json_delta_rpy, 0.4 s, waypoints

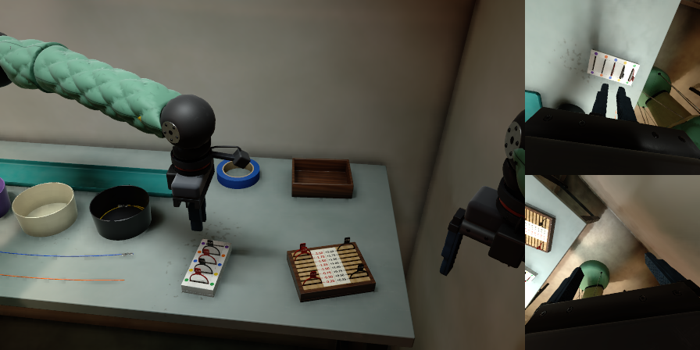R 690 -482 256, 0 0 -100, 0 -100 0, 110. L 630 6 134, 0 0 -100, -84 -54 0, 16. Camera 206 -521 700, 62 54 -57, 65 -76 0

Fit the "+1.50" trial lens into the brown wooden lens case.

{"right": {"position": {"x": -0.2, "y": 0.6, "z": 0.0}, "rotation": {"roll": -0.1, "pitch": -0.1, "yaw": 0.0}}, "left": {"position": {"x": -12.5, "y": -16.5, "z": -43.4}, "rotation": {"roll": -0.2, "pitch": 0.3, "yaw": -3.9}}}
